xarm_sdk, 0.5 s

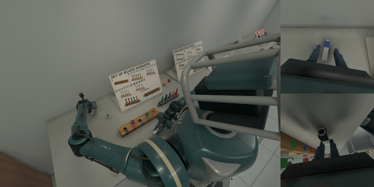R 275 14 38, -4 67 -74, -100 -5 0, 18. L 695 323 53, 55 -14 -82, -24 -97 0, 44. Base. Camera -17 331 811, 59 -38 -71, -54 -84 0
right.set_servo_cartesian([275.2, 14.1, 38.4, -179.9, 42.4, -86.9])
right.set_gripper_position(139)
left.set_servo_cartesian([694.6, 323.2, 52.6, 179.7, -34.8, -13.6])
left.set_gripper_position(343)
base.move(0.0, 0.0, 0.0)

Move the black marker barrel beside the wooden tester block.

right.set_servo_cartesian([277.1, 13.5, 30.3, -179.3, 42.7, -86.5])
right.set_gripper_position(103)
base.move(-0.1, 0.0, 0.0)
